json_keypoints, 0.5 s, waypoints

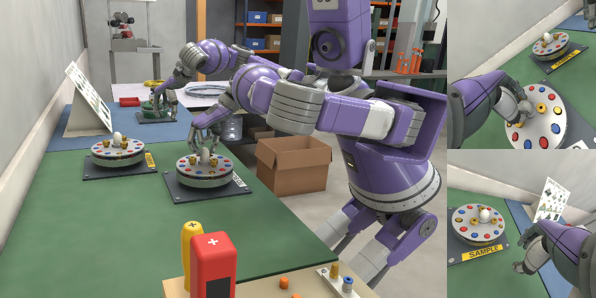R 556 -318 151, 0 0 -100, 70 -72 0, 38, tips 15 20 124, 24 74 126, 6 74 125, -10 40 66. L 483 -71 108, 1 -4 -100, -100 0 -1, 25, tips 14 -25 124, 25 -65 125, 6 -65 125, -10 -43 55. Base. Camera 702 799 436, -28 -90 -34, -96 29 2
{"right": {"points": [556.5, -318.7, 271.0, 535.7, -297.5, 151.2, 576.3, -339.3, 150.9], "thumb": [14.8, 20.4, 124.1], "index": [23.5, 73.5, 125.7], "middle": [6.1, 73.8, 124.8], "ring": [-10.2, 40.4, 66.2]}, "left": {"points": [481.5, -65.3, 228.3, 460.3, -70.4, 108.2, 504.9, -70.7, 108.6], "thumb": [14.5, -25.4, 124.2], "index": [24.7, -65.3, 125.3], "middle": [5.7, -64.8, 124.5], "ring": [-9.9, -42.8, 55.4]}, "base": [0.0, 0.0, 0.000]}

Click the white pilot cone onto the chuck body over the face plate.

{"right": {"points": [555.9, -318.4, 270.9, 535.1, -297.2, 151.1, 575.7, -339.0, 150.8], "thumb": [14.5, 19.9, 124.1], "index": [23.9, 73.9, 125.2], "middle": [6.1, 73.7, 124.7], "ring": [-10.2, 40.3, 65.9]}, "left": {"points": [480.9, 1.5, 278.8, 441.9, -3.9, 158.6, 522.0, -3.6, 159.2], "thumb": [14.6, -8.6, 124.1], "index": [23.7, -84.7, 125.2], "middle": [5.7, -84.0, 125.6], "ring": [-9.9, -40.3, 64.8]}, "base": [0.1, 0.3, 0.000]}
